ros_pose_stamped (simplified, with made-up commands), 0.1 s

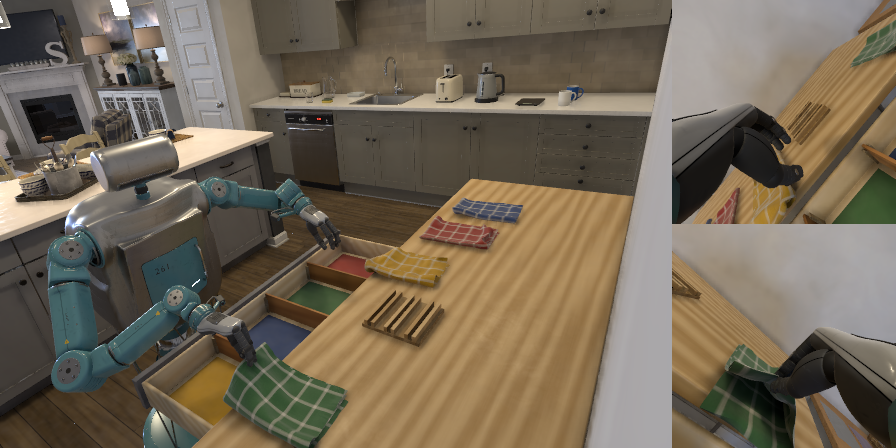R 617 -140 941, 56 0 -83, 83 -1 56, 0, tips 13 36 126, 17 51 126, 4 49 127. L 525 302 993, 39 0 -92, -90 20 -38, 36, tips 15 -22 124, 21 -72 125, 4 -72 125. Base. Camera 1274 -601 1616, -56 71 -43, 81 57 -11
right_pose: {position: {x: 0.6172, y: -0.1395, z: 0.9412}, orientation: {x: 0.678, y: 0.674, z: 0.208, w: 0.208}}
right_gripper: {position: 0.0000}
right_thumb: {thumb_x: 0.0131, thumb_y: 0.0360, thumb_z: 0.1257}
right_index: {index_x: 0.0167, index_y: 0.0512, index_z: 0.1256}
right_middle: {middle_x: 0.0038, middle_y: 0.0492, middle_z: 0.1266}
left_pose: {position: {x: 0.5249, y: 0.3023, z: 0.9930}, orientation: {x: -0.620, y: 0.759, z: -0.125, w: 0.155}}
left_gripper: {position: 0.0358}
left_thumb: {thumb_x: 0.0151, thumb_y: -0.0215, thumb_z: 0.1242}
left_index: {index_x: 0.0211, index_y: -0.0722, index_z: 0.1251}
left_middle: {middle_x: 0.0043, middle_y: -0.0724, middle_z: 0.1248}
base: {forward: 0.0000, left: 0.0000, turn_left: 0.000}

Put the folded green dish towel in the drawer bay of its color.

right_pose: {position: {x: 0.6149, y: -0.1395, z: 0.9322}, orientation: {x: 0.678, y: 0.675, z: 0.204, w: 0.206}}
right_gripper: {position: 0.0004}
right_thumb: {thumb_x: 0.0175, thumb_y: 0.0626, thumb_z: 0.1153}
right_index: {index_x: 0.0192, index_y: 0.0360, index_z: 0.1194}
right_middle: {middle_x: 0.0047, middle_y: 0.0401, middle_z: 0.1218}
left_gripper: {position: 0.0360}
left_thumb: {thumb_x: 0.0150, thumb_y: -0.0213, thumb_z: 0.1241}
left_index: {index_x: 0.0216, index_y: -0.0724, index_z: 0.1251}
left_middle: {middle_x: 0.0044, middle_y: -0.0720, middle_z: 0.1247}
base: {forward: -0.0001, left: 0.0000, turn_left: 0.000}
